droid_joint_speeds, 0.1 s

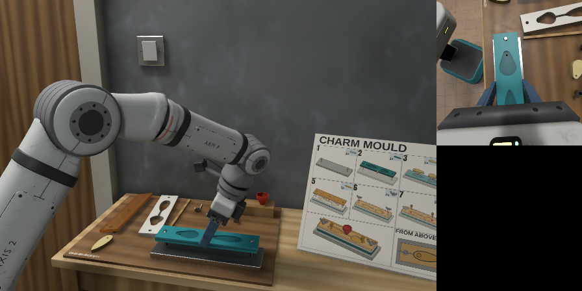R joints 8 31 85 20 80 47, 596 -2 66, -20 37 -91, 88 48 0, 56. Torso joints 321. Base. Camera 50 -509 498, 72 63 -28, 66 -75 0

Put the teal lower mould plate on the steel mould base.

[-0.01, 0.02, 0.03, 0.01, -0.05, -0.01, 0.57, 0.000, 0.000, 0.000, 0.00]
